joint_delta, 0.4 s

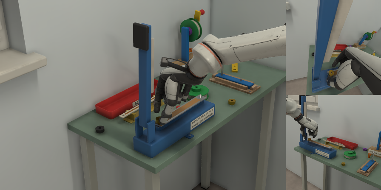R joints 16 -17 130 -25 31 47, 538 -130 108, 27 21 -94, 62 -79 0, 27, tips 21 33 176, 22 101 178, 9 62 105, -14 57 94, -30 55 85. Torso joints 271. Camera 23 1018 831, 40 -79 -46, -90 -43 -4

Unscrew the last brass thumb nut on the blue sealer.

R501507513495478518491t500505500i500493500m500501500r500500500l500500500
